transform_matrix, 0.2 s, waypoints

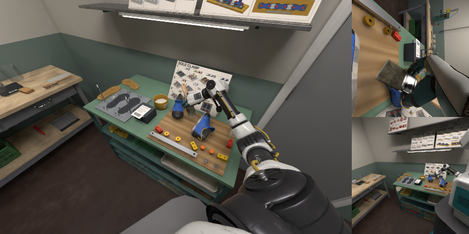R 560 -431 147, 57 -12 -81, 22 98 1, 45, tips 16 16 124, 24 76 125, 7 77 125, -10 43 56, -22 42 51. Base. Head -30 45. Camera 66 -46 670, 61 -35 -71, -50 -87 0
matrix: -0.788 0.222 0.574 0.560 0.186 0.975 -0.121 -0.431 -0.586 0.011 -0.810 0.147; gripper: 0.045; thumb: 0.016 0.016 0.124; index: 0.024 0.076 0.125; middle: 0.007 0.077 0.125; ring: -0.010 0.043 0.056; little: -0.022 0.042 0.051
base: 0.000 0.000 0.000
head: -0.524 0.785

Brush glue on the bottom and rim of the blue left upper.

matrix: -0.784 0.231 0.575 0.560 0.197 0.973 -0.123 -0.431 -0.588 0.017 -0.809 0.127; gripper: 0.031; thumb: 0.018 0.047 0.116; index: 0.023 0.060 0.121; middle: 0.006 0.062 0.121; little: -0.021 0.041 0.052
head: -0.522 0.784
